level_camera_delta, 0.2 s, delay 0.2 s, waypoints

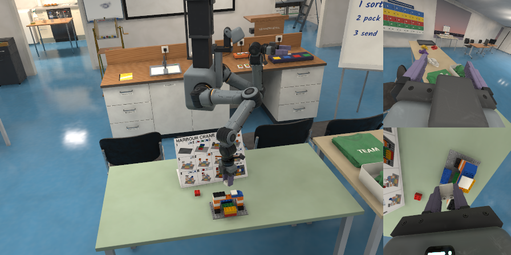R 129 1100 1317, 0 100 0, 60 0 -80, 31. L 567 592 1949, 91 -2 -42, -42 -3 -90, 94. Base. Camera 2014, -3 50 87, 100 6 0

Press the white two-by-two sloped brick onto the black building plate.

R470498457500551500469 L500500500500500501500 B500500500
